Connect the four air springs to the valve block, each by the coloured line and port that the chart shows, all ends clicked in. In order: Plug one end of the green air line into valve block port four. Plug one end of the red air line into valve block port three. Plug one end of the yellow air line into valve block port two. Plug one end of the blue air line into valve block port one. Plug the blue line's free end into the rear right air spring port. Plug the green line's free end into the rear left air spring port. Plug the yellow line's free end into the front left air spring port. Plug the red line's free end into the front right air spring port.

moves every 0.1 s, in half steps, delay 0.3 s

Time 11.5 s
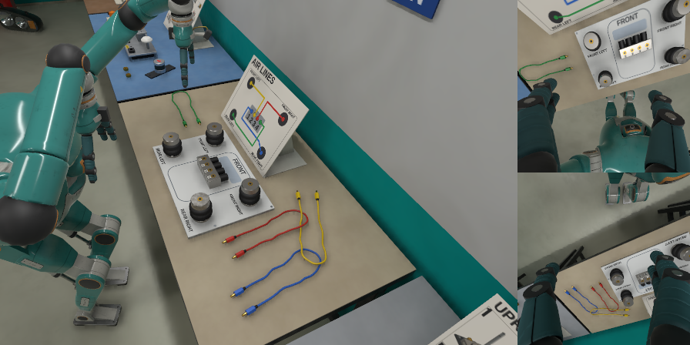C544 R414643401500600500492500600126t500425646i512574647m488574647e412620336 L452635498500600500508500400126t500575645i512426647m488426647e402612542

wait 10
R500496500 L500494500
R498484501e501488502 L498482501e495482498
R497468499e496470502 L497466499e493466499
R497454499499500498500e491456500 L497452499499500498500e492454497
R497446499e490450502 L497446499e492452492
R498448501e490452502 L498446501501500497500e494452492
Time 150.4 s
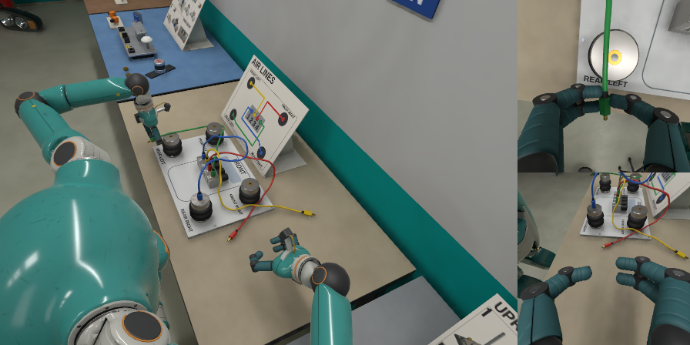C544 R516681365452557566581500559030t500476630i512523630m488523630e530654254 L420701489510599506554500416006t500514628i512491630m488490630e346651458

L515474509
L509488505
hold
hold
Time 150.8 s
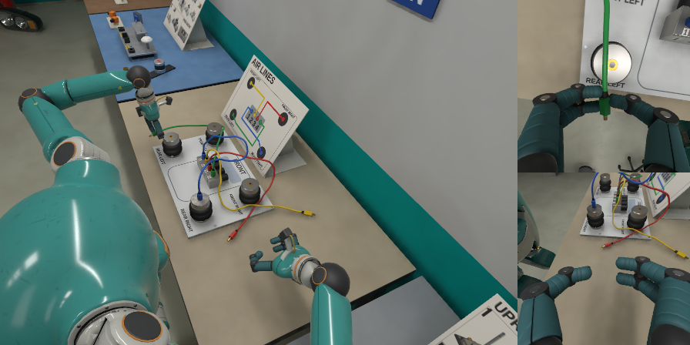C544 R516681365452557566581500559030t500476630i512523630m488523630e530654254 L423695491510599506554500416006t500514628i512491630m488490630e349649461

L512498508502504490500
L529494516505508481500
L540488522508510473500
L546482526510512469500
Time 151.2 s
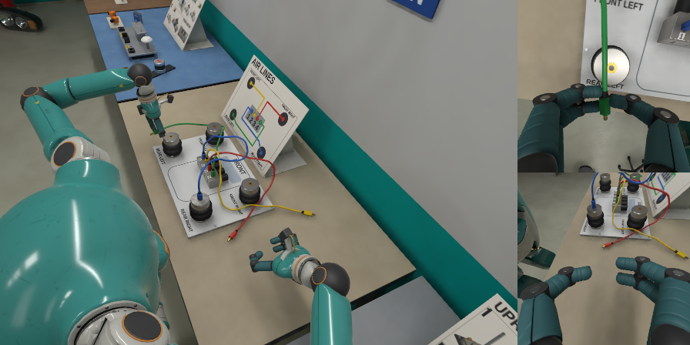C544 R516681365452557566581500559030t500476630i512523630m488523630e530654254 L424694492513599507553499415006t500514628i512491630m488490630e349650461

L550474530511514465500
L556468532512516462500
L558464532513516459500
L558462532513516459500e507532501
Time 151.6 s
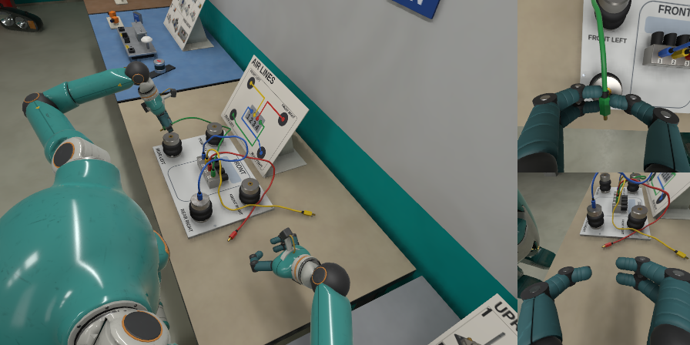C544 R516681365452557566581500559030t500476630i512523630m488523630e530654254 L435690498535593511544494410006t500514628i512491630m488490630e349656461

L556460532512516462500
L552460529511516465500
L546462526510514467500
L538466522508510473500
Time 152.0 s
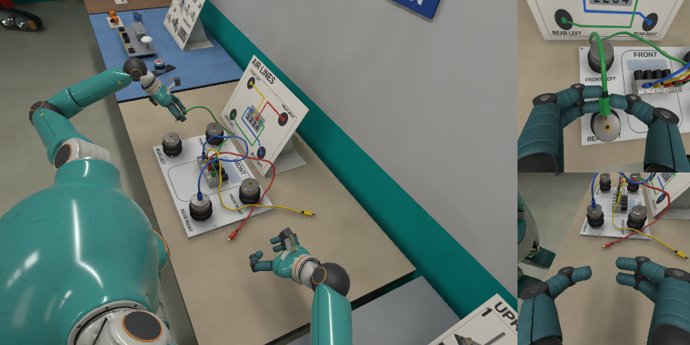C544 R516681365452557566581500559030t500476630i512523630m488523630e530654254 L448682505561578513531491405006t500514628i512491630m488490630e351662462

L527476517506506480500
L517484510503504488500
L508492503501502493500
hold
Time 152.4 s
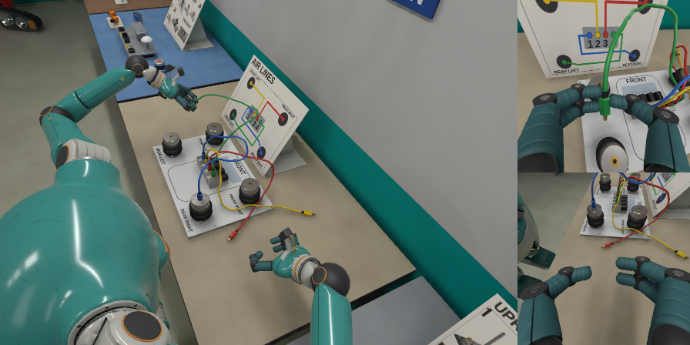C544 R516681365452557566581500559030t500476630i512523630m488523630e530654254 L456674509577563511521492403006t500514628i512491630m488490630e355667464

L500500500
hold
hold
hold
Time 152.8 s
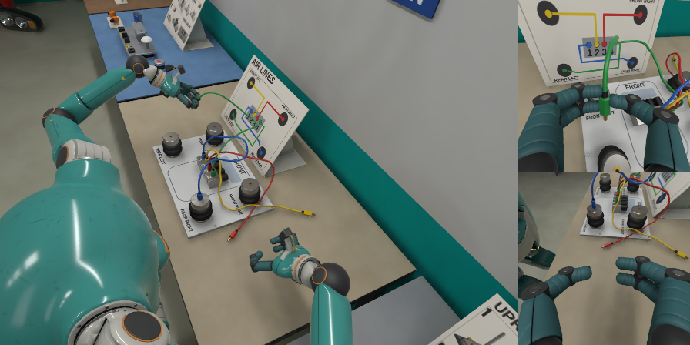C544 R516681365452557566581500559030t500476630i512523630m488523630e530654254 L457673510579561511520492402006t500514628i512491630m488490630e356668464

hold
hold
hold
hold
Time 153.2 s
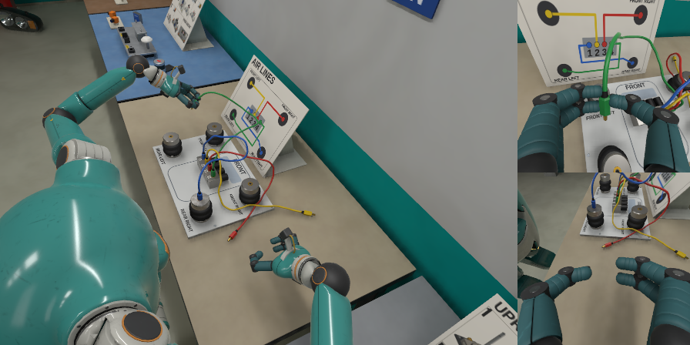C544 R516681365452557566581500559030t500476630i512523630m488523630e530654254 L457673510579561511520492402006t500514628i512491630m488490630e356668464

L496500495503502497500
L490500491503504492500
L481502487504508485500
L472504482506510478500
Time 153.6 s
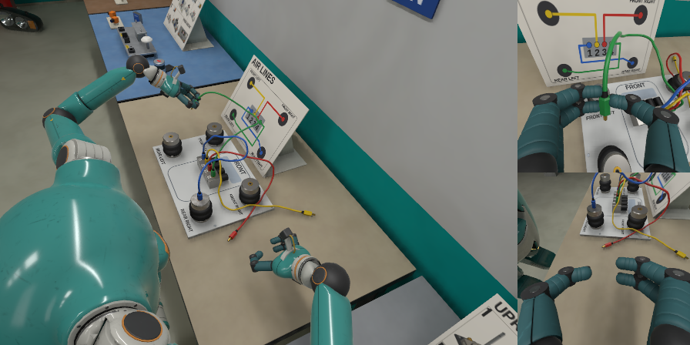C544 R516681365452557566581500559030t500476630i512523630m488523630e530654254 L457673510579560511519493402006t500514628i512491630m488490630e356669463

L465510476508510473500
L460516474510512469500
L458524470510514467500
L458530468509516466500
